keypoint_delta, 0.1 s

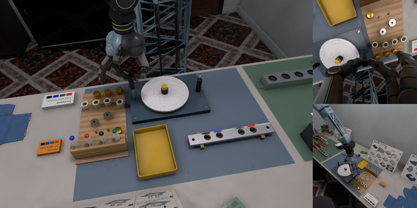R -119 473 531, -5 100 0, -98 -5 20, 14, tips 0 -20 175, 30 95 176, 0 18 178, -30 95 176. Base. Camera 620, -4 77 64, 100 6 0

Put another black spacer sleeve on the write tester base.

R500504500486499503514501497t500508497i500500500m500489495r500500500
